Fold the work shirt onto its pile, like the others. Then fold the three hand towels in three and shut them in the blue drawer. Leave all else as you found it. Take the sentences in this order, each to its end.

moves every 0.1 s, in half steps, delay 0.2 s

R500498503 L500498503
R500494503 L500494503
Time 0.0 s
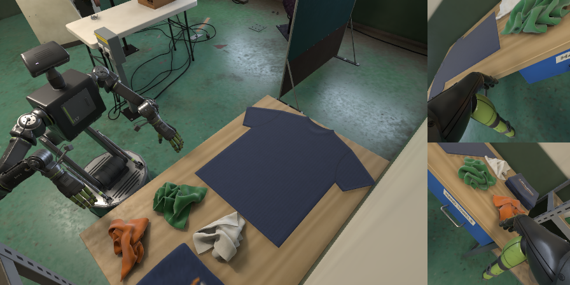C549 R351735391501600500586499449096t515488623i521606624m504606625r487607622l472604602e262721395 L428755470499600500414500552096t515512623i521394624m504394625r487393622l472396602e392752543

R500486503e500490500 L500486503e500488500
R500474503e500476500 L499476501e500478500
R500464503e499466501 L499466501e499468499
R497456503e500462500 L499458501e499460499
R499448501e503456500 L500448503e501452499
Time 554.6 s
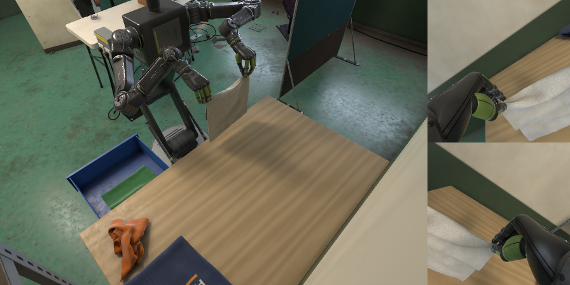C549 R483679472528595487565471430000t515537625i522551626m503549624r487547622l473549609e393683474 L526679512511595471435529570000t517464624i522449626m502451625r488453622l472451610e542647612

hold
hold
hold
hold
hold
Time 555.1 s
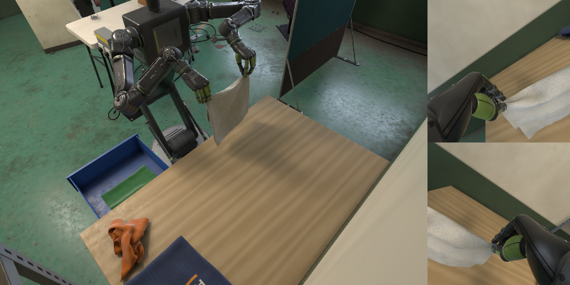C549 R483679472528595487565471430000t515537625i522551626m503549624r487547622l473549609e393683474 L526678512511595471435529570000t517464624i522449626m502451625r488453622l472451610e542647612

hold
hold
hold
hold
hold
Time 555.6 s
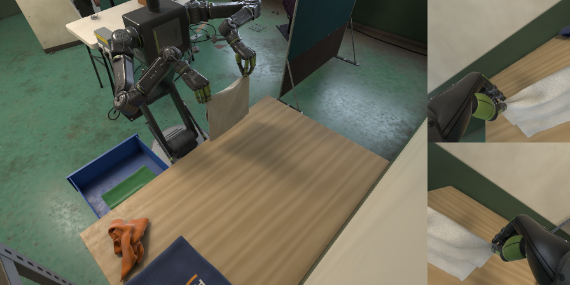C549 R483679472528595487565471430000t515537625i522551626m503549624r487547622l473549609e393683474 L526678512511595471435529570000t517464624i522449626m502451625r488453622l472451610e542647612

hold
hold
hold
hold
hold
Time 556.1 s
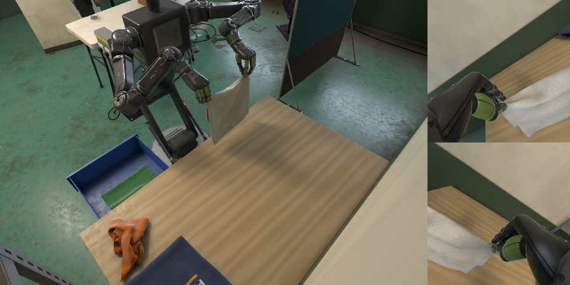C549 R483679472528595487565471430000t515537625i522551626m503549624r487547622l473549609e393683474 L526678512511595471435529570000t517464624i522449626m502451625r488453622l472451610e542647612

hold
hold
hold
hold
hold
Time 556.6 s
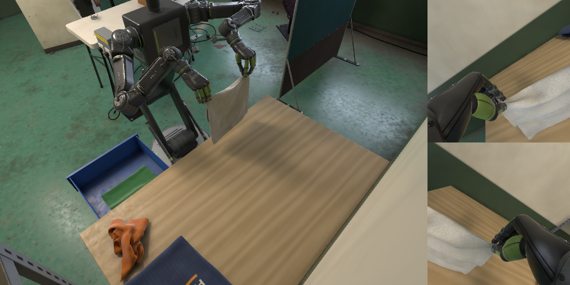C549 R483679472528595487565471430000t515537625i522551626m503549624r487547622l473549609e393683474 L526678512511595471435529570000t517464624i522449626m502451625r488453622l472451610e542647612

hold
hold
hold
hold
hold
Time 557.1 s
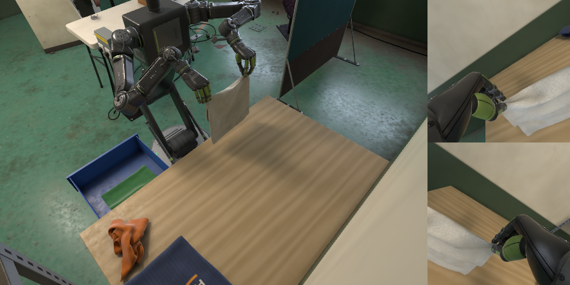C549 R483679472528595487565471430000t515537625i522551626m503549624r487547622l473549609e393683474 L526678512511595471435529570000t517464624i522449626m502451625r488453622l472451610e542647612

hold
hold
hold
hold
hold
hold
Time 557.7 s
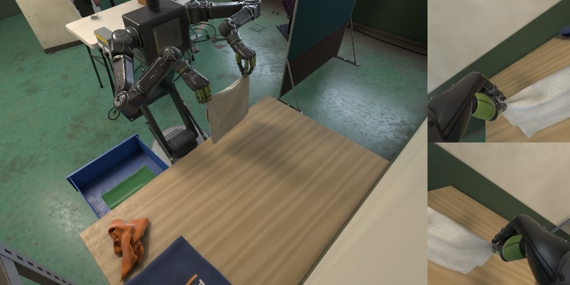C549 R483679472528595487565471430000t515537625i522551626m503549624r487547622l473549609e393683474 L526678512511595471435529570000t517464624i522449626m502451625r488453622l472451610e542647612

hold
R499498501
R499504501 L499506501
R499512501 L499514501
R499520501 L499522501
R500526503 L499526501
R501530501501498501500 L500530503
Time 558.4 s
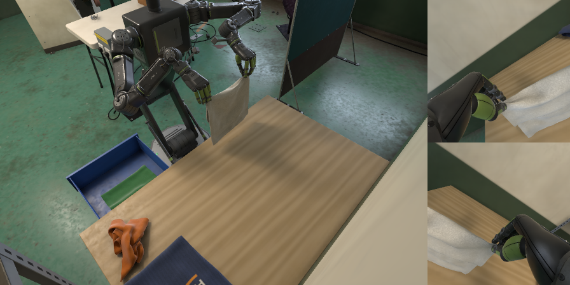C549 R483680472528595487565471429000t515537625i522551626m503549624r487547622l473549609e392684474 L526680512511595471435529570000t517464624i522449626m502451625r488453622l472451610e542648612

R501532499 L501532501501500501500
R505532494 L504534496
R510532490 L508532488
R514528485501500501500 L514528485
R515526484 L516526485501500501500
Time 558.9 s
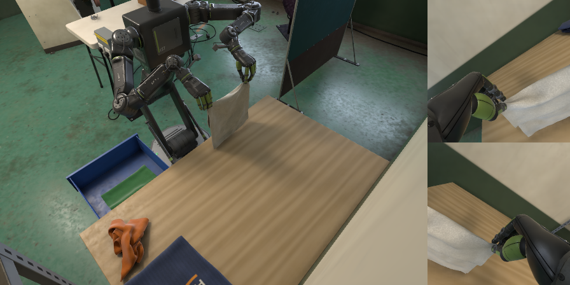C549 R484689471528595488566472430000t515537625i522551626m503549624r487547622l473549609e390688476 L527689511510595472435528570000t517465624i522449626m502451625r488453622l472451610e542652612

R515524484 L515524484
R516522482 L516522482e498506487
R519520480 L519520480e498506487
R519520480 L520518478e498508487
R519520480 L519520480
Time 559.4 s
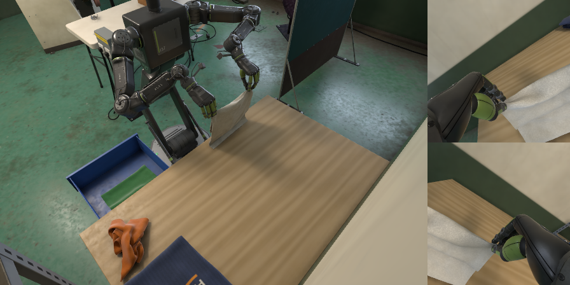C549 R489696466527596489566473430000t515537625i522551626m503549624r487547622l473549609e390691477 L532697506510596473434527571000t517465624i522449626m502451625r488453622l472451610e541656609

R519520480501500501500 L519520480500500500500
R518520481 L518520481
R516520480 L518522481
R518522481 L518520481500500500500
R518522481 L518520481
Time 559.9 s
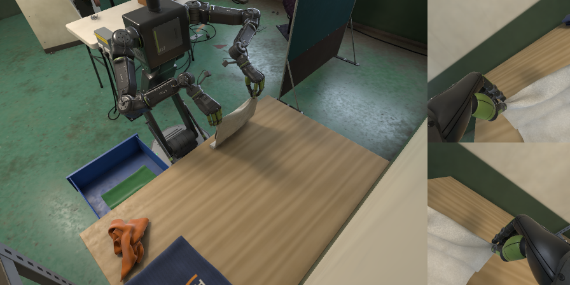C549 R494703460526596489566474429000t515537625i522551626m503549624r487547622l473549609e393692478 L537703500509596473434526571000t517465624i522449626m502451625r488453622l472451610e541658605

R518522481 L518522481
R518520481 L518522481
R518520481501500499500 L518520481
R518520481 L516520482
R516522480 L516522482500500500500e494506480
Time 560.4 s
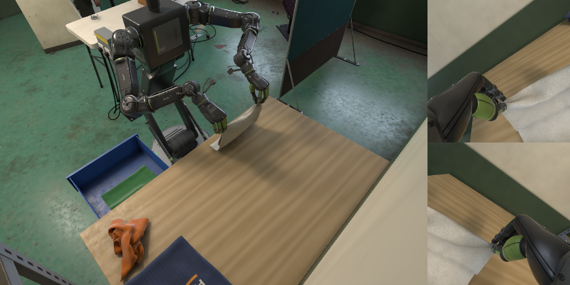C549 R500709455526596489566474429000t515537625i522551626m503549624r487547622l473549609e397693480 L543709495509596473434526571000t517465624i522449626m502451625r488453622l472451610e539662601

R516522482 L518522481
R516522482 L519520480
R518522481 L518522481
R518524481 L516526482499500501500
R516528482500500500500e521494504 L516528482
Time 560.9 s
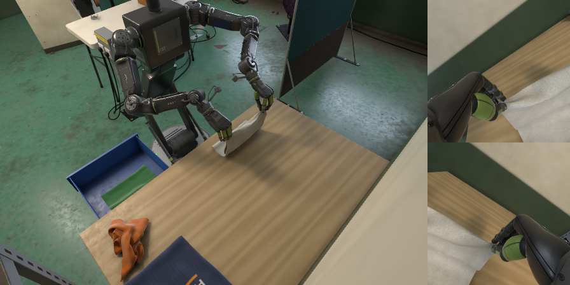C549 R505716449526596490566475429000t515537625i522551626m503549624r487547622l473549609e401694481 L548716489509596474434526571000t517465624i522449626m502451625r488453622l472451610e537664596

R516528482 L516528482500500500500
R518526481500500500500 L516528482
R515526481 L516526482
R516522482 L518520481500500500500
R518516481 L519514480
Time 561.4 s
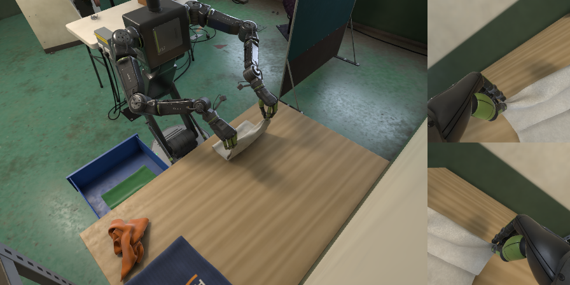C549 R510724443526596490566475429000t515537625i522551626m503549624r487547622l473549609e406693483 L553724483508596474434525571000t517465624i522449626m502451625r488453622l472451610e534668590

R519508480500500500500 L519510480
R519500480 L519502480
R518496481 L518494481
R514492485 L515490484
R510490490 L510490490
